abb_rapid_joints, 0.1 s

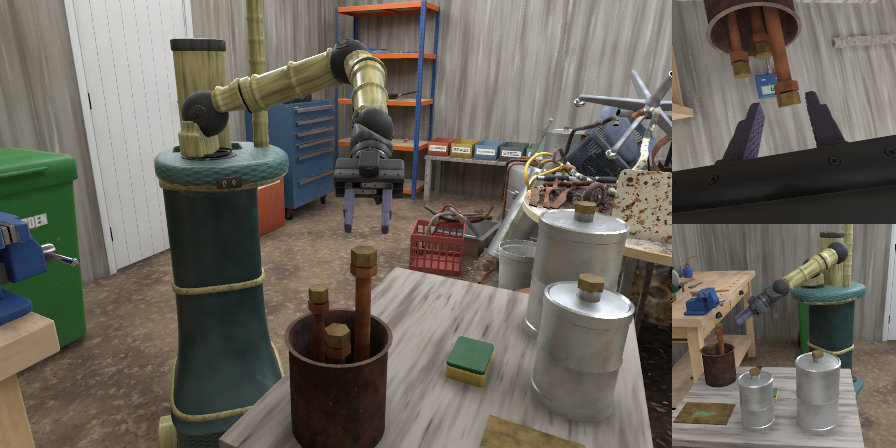R joints -69 69 -65 96 -142 -9 -145, 681 209 284, 78 -33 -54, 39 92 0, 44. Torso joints 691. Camera 1297 -23 500, -91 27 -31, 29 96 0
MoveAbsJ [-69.3,69.3,-65.3,95.6,-142.5,-8.7,-144.8], vmax, fine, tool0;
g_MoveTo 44.2;
Set_torso [691.2];

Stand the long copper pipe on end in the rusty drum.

MoveAbsJ [-69.9,69.0,-65.8,96.1,-142.6,-8.9,-144.8], vmax, fine, tool0;
